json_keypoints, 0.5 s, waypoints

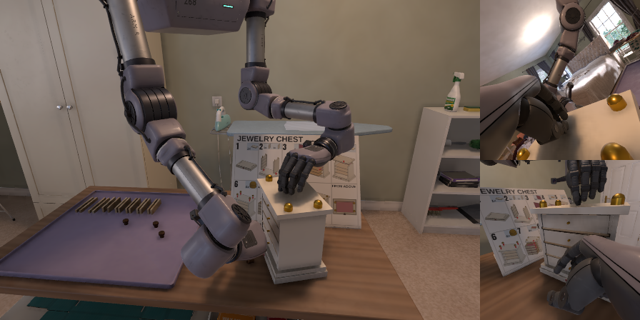R 293 -102 900, -58 35 -73, 33 93 19, 17, tips 15 24 124, 22 68 125, 5 44 74, -11 40 66, -27 37 59. L 346 1 1028, -3 -58 -81, 5 81 -58, 0, tips 16 -41 123, 21 -56 125, 5 -56 125, -12 -56 122, -30 -58 110. Base. Camera 716 -491 1329, -69 63 -35, 68 73 -2
{"right": {"points": [362.8, -144.6, 987.6, 287.0, -119.1, 896.3, 299.0, -85.0, 903.3], "thumb": [15.2, 24.0, 124.0], "index": [22.4, 68.1, 125.3], "middle": [5.0, 43.5, 74.4], "ring": [-11.3, 40.1, 66.2], "little": [-27.0, 37.3, 59.3]}, "left": {"points": [350.6, 71.0, 1125.4, 346.9, 9.3, 1022.0, 345.9, -6.9, 1033.7], "thumb": [15.6, -41.1, 122.6], "index": [21.2, -56.1, 125.2], "middle": [5.0, -55.7, 124.8], "ring": [-11.5, -55.9, 121.9], "little": [-30.3, -57.6, 109.7]}, "base": [0.0, 0.0, 0.000]}

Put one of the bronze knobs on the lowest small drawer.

{"right": {"points": [340.5, -141.7, 997.9, 292.2, -121.1, 888.4, 294.3, -86.6, 900.1], "thumb": [15.2, 23.8, 124.4], "index": [22.8, 68.5, 125.6], "middle": [5.0, 43.7, 74.3], "ring": [-11.4, 40.3, 65.8], "little": [-26.9, 38.0, 59.2]}, "left": {"points": [349.9, 71.0, 1119.1, 347.1, 23.1, 1006.1, 344.6, -18.9, 1035.6], "thumb": [8.6, -9.1, 126.6], "index": [21.1, -56.2, 124.8], "middle": [5.0, -55.1, 125.3], "ring": [-11.1, -55.9, 121.9], "little": [-30.3, -57.5, 109.7]}, "base": [-0.3, -0.1, 0.000]}
